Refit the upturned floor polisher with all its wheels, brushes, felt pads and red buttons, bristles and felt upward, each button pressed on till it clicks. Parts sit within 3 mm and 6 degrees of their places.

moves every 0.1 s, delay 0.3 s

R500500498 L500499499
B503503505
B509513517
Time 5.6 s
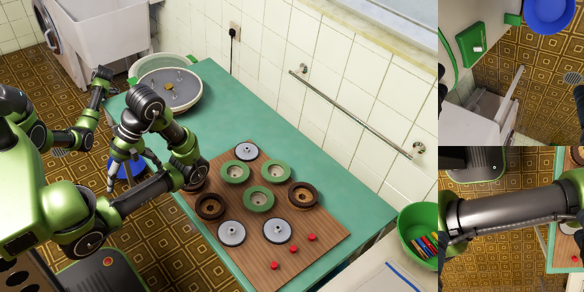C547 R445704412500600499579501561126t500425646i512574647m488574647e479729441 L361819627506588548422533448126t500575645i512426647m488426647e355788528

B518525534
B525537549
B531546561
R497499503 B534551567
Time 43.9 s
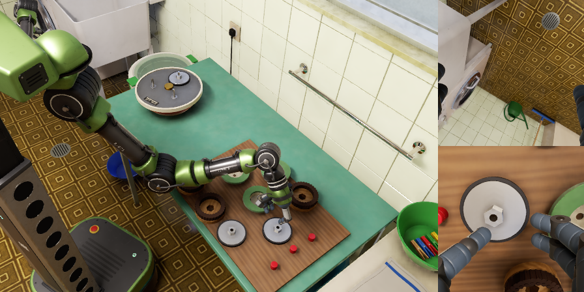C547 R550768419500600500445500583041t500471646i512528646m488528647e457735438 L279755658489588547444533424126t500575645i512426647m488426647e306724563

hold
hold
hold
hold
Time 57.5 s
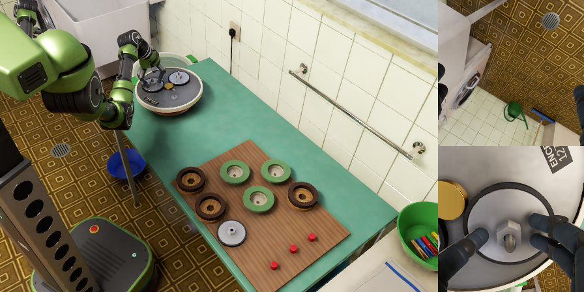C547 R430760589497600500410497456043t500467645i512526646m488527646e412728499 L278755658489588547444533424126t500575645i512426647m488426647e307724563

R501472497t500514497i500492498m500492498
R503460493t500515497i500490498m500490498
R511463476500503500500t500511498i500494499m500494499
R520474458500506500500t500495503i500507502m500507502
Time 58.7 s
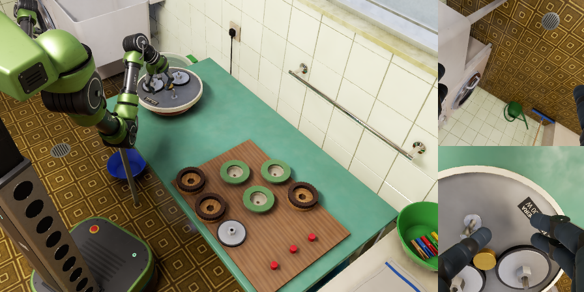C547 R443750561497600500404497471040t500471646i512528647m488528647e415737485 L279755658489588547444533424126t500575645i512426647m488426647e307724563

R533509428499513499500
R533509428499515499500
R533508428499518499500
R533508428499519500500
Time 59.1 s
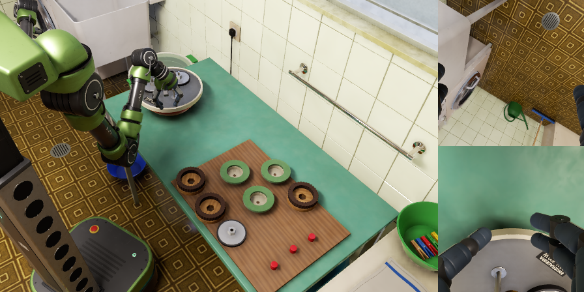C547 R453753540497600500401497484040t500471646i512528647m488528647e417743470 L279755658489588547444533424126t500575645i512426647m488426647e307724563

R533508428500520500500
R533508428500521499500
R533508428499521499500
R533508428499521499500
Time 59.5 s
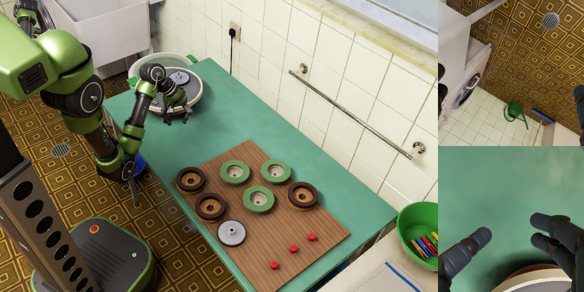C547 R463755518497600500400497502040t500471646i512528647m488528647e416747456 L279755658489588547444533424126t500575645i512426647m488426647e306724563

R534509428499521499500
R534509428499521499500
R534509428499521499500
R533508429499521499500
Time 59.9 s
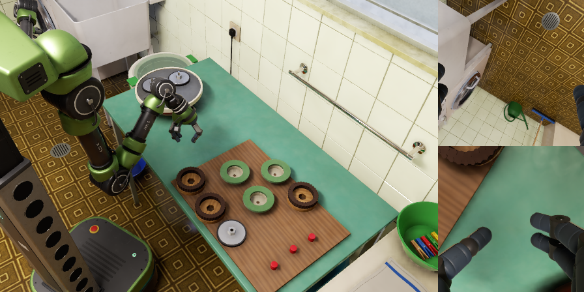C547 R473758497498600501403498524040t500471646i512528647m488528647e412748445 L279755658489588547444533424126t500575645i512426647m488426647e306724563

R532508430499522499500
R531508433499524499500
R531508434499525499500
R531508436499525499500
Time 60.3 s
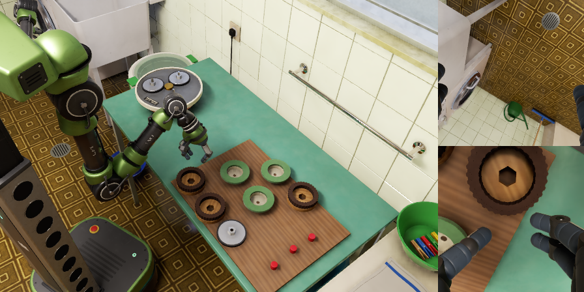C547 R482760478498600501409498542040t500471646i512528647m488528647e408748440 L279755658489588547444533424126t500575645i512426647m488426647e306724563

R531508436499526499500
R531508436499526499500
R531508435499526500500
R531507435499526499500
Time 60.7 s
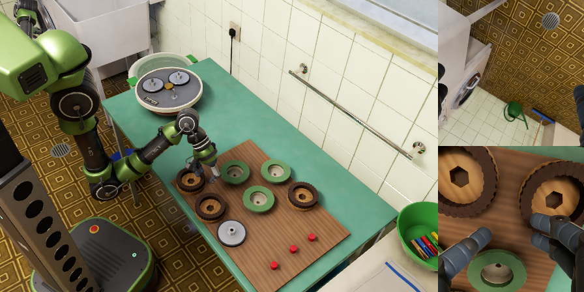C547 R492763455499600501425499566040t500471646i512528647m488528647e409748441 L279755658489588547444533424126t500575645i512426647m488426647e306724563

R531507435499526499500
R531507436499525499500
R529507440499524500500
R526506446499522500500
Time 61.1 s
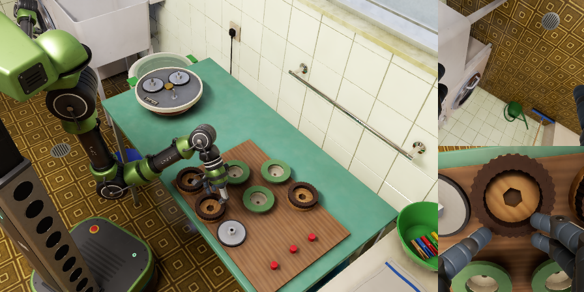C547 R502765436499600501446499584040t500471646i512528647m488528647e415748442 L279755658489588547444533424126t500575645i512426647m488426647e306724563

R520505457499517500500
R514503469499512499500
R507501481499507499500
hold
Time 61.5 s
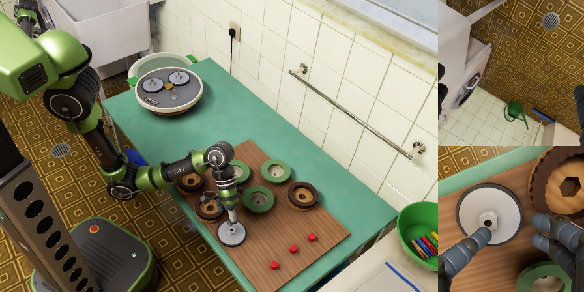C547 R509767420499600501466499594040t500471646i512528647m488528647e425747440 L279755658489588547444533424126t500575645i512426647m488426647e306724563

R501500496
hold
hold
hold
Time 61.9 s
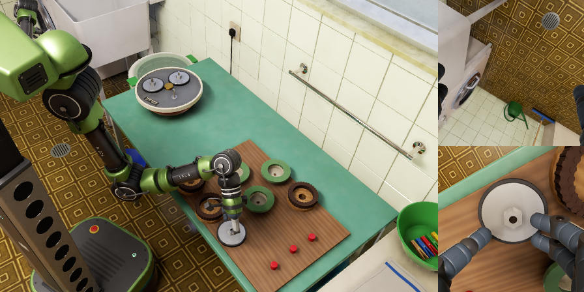C547 R513768413500600500477500597040t500471646i512528647m488528647e430746438 L279755658489588547444533424126t500575645i512426647m488426647e307724563

hold
hold
R499500500
hold
hold
R499500500
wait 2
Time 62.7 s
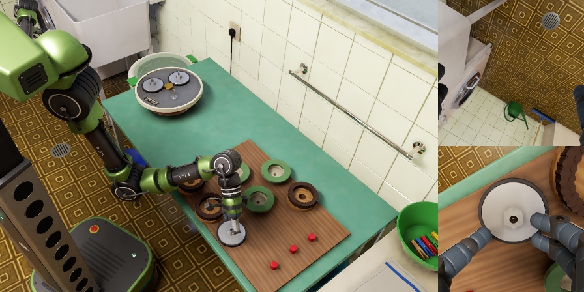C547 R513768413500600500477500597040t500471646i512528647m488528647e430746438 L279755658489588547444533424126t500575645i512426647m488426647e307724563

R500505500500499500500
R500512501500498500500t500504500i500496500m500495500
R500522502500497500500t500503499i500498499m500498499
R500528502t500507498i500494499m500494499
R500527501500498500500t500501500i500499500m500499500
R500523500t500505499i500496499m500496499
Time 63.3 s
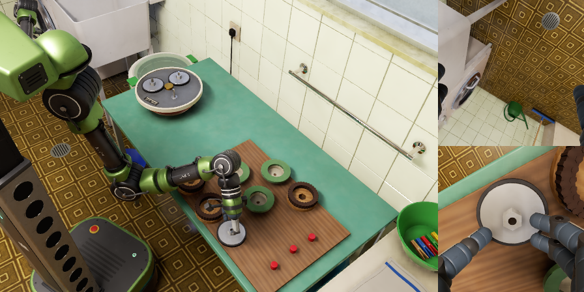C547 R513770413500600500476500597037t500473646i512526647m488526647e429746439 L279755658489588547444533424126t500575645i512426647m488426647e307724563

Rt500500501i500499500m500500501
R500508499t500503500i500497500m500497500
Rt500498501i500502501m500501501
Rt500502501i500498501m500497500
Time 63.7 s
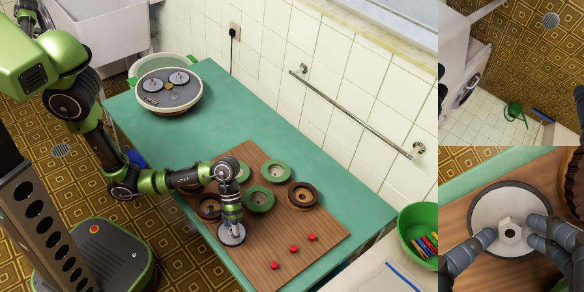C547 R513778414500600500474500596029t500477644i512523646m488523646e426747439 L279755658489588547444533424126t500575645i512426647m488426647e307724563

Rt500504500i500496500m500495500
Rt500505500i500495500
Rt500502500i500495500m500495500
Rt500499500i500495500m500495500
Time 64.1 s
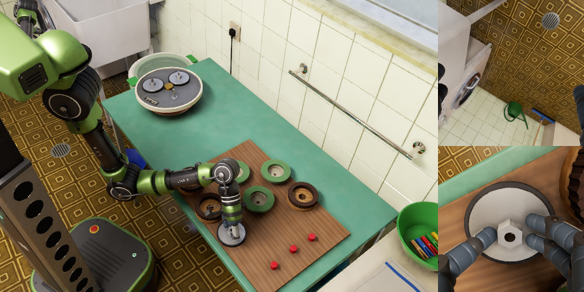C547 R513779414500600500474500596027t500478646i512522647m488522647e426747439 L279755658489588547444533424126t500575645i512426647m488426647e307724563

Rt500499500i500495500m500499500
Ri500495500
Ri500495500m500501500
Ri500495500
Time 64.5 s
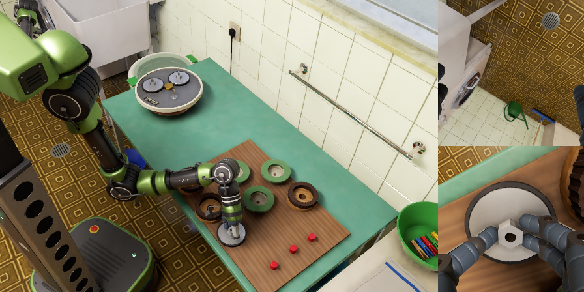C547 R513779414500600500474500596021t500479646i512516647m488517647e426747439 L279755658489588547444533424126t500575645i512426647m488426647e307724563

Rt500503499i500499499m500498499
Rt500506498i500497498m500495498
Rt500508497i500496498m500493498
R500499499t500508497i500494498
R500494499t500509497i500494498m500493498
R500488499
R500477499
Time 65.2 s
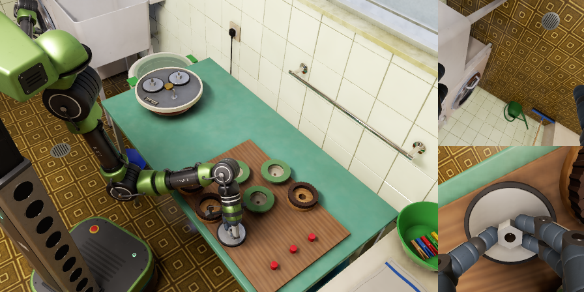C547 R513779414500600500474500596017t500480645i512513646m488516646e426747439 L279755658489588547444533424126t500575645i512426647m488426647e307724563

R500469499t500509497i500494497m500492497
R499467499t500510497i500492497m500490497
R499472499t500511496m500489496
R499481499
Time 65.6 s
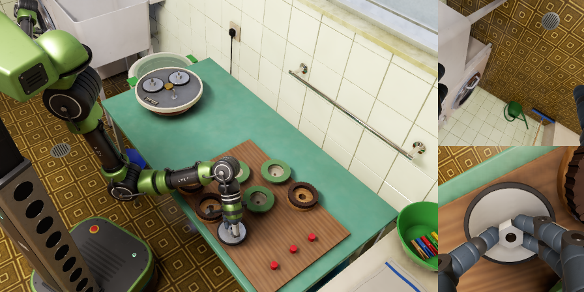C547 R513776414500600500474500596016t500481645i512512646m488517647e426747439 L279755658489588547444533424126t500575645i512426647m488426647e307724563

hold
hold
hold
hold
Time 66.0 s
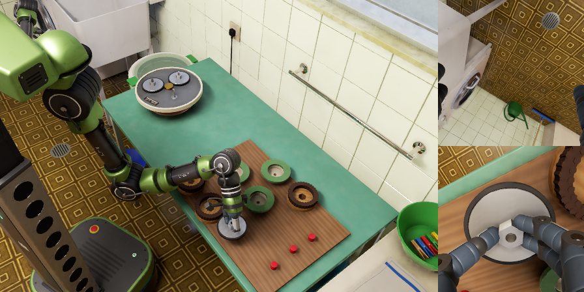C547 R513768413500600499474501596016t500481645i512511646m488516647e429746439 L279755658489588547444533424126t500575645i512426647m488426647e307724563

R498495505501499500500
R497492511501497500500
R495490521501493500500
R492489532500489500500
R488489547500485500500
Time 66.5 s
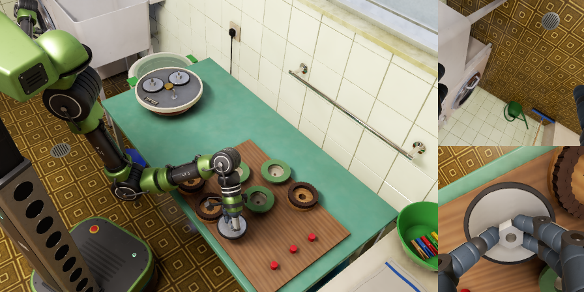C547 R513767414500600500473500596016t500481645i512511646m488516647e430746439 L279755658489588547444533424126t500575645i512426647m488426647e307724563

R485488560500481501500
R483488569501479501500
R482489572501477501500
R482489574501477500500
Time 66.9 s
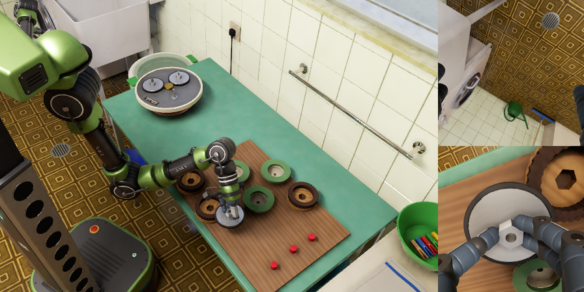C547 R511764424500600500462500593016t500481645i512511646m488516647e427746440 L279755658489588547444533424126t500575645i512426647m488426647e307724563

R481489574501476501500
R481488574501476501500
R482488574501476501500
R482488575502477501500
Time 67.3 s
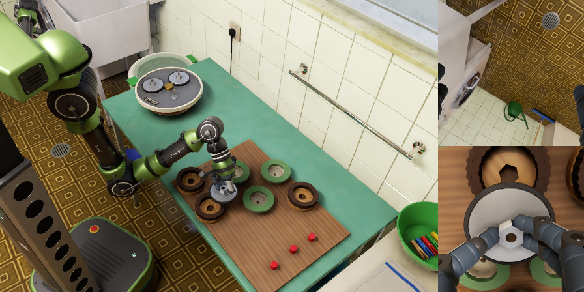C547 R506761446499600500442500581016t500481645i512511646m488516647e423747444 L279755658489588547444533424126t500575645i512426647m488426647e307724563

R482489575502477501500
R482488575502477501500
R482489575501476501500
R482488575501476500500
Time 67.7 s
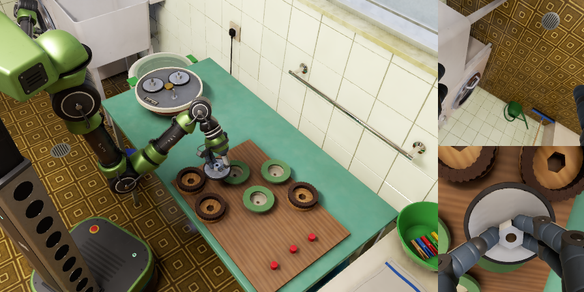C547 R500758469498600500424499564016t500481645i512511646m488516647e422747447 L279755658489588547444533424126t500575645i512426647m488426647e307724563

R482488575501476500500
R482488574501477501500
R482488574501477501500
R482488574501477501500
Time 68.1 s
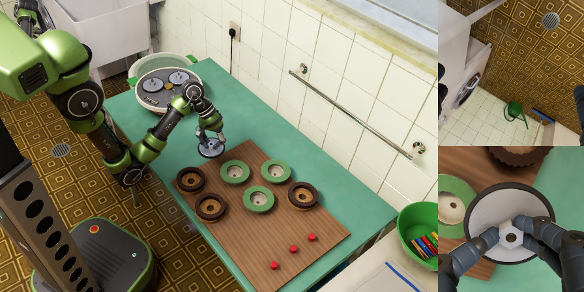C547 R495755492498600499410498544016t500481645i512511646m488516647e424746453 L279755658489588547444533424126t500575645i512426647m488426647e307724563

R482488574502477501500
R482488575502477501500t500510497m500488495
R482488574502476501500
R482488574501476501500
